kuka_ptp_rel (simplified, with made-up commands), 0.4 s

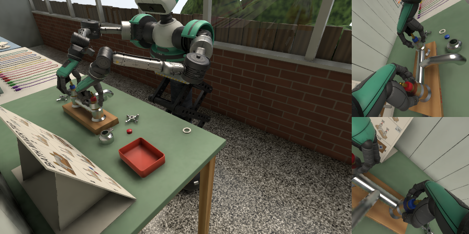R joints 110 36 -92 95 65 -74 61, 617 -91 959, 0 -1 -100, 100 2 0, 37, tips 15 20 124, 24 72 125, 5 72 125, -10 41 58, -22 41 52. L joints 94 36 -69 80 92 -70 -19, 618 88 957, 0 1 -100, -51 86 1, 37, tips 14 -19 124, 25 -71 125, 7 -72 125, -10 -41 57, -21 -40 52. Torso joints 185. Base. Camera 943 839 1380, -61 -56 -56, -66 75 -4

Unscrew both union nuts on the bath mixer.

R: PTP_REL {A1 -5.61, A2 3.46, A3 6.87, A4 -7.59, A5 23.14, A6 10.94, A7 -53.36}
R: GRIP(22.2)
R: SET_thumb({thumb_x 0.6, thumb_y 3.8, thumb_z -2.0})
R: SET_index({index_x -0.4, index_y -1.2, index_z -0.5})
R: SET_middle({middle_x -0.1, middle_y -0.7, middle_z -1.0})
R: SET_ring({ring_x -0.3, ring_y 1.2, ring_z -1.0})
R: SET_little({little_x -0.2, little_y 1.0, little_z -1.7})
L: PTP_REL {A1 3.96, A2 0.84, A3 -6.62, A4 12.15, A5 -25.12, A6 -4.60, A7 53.51}
L: GRIP(22.6)
L: SET_thumb({thumb_x 1.0, thumb_y -0.4, thumb_z 0.2})
L: SET_ring({ring_x -0.4, ring_y -0.8, ring_z -1.0})
L: SET_little({little_x -0.5, little_y -1.3, little_z -1.2})
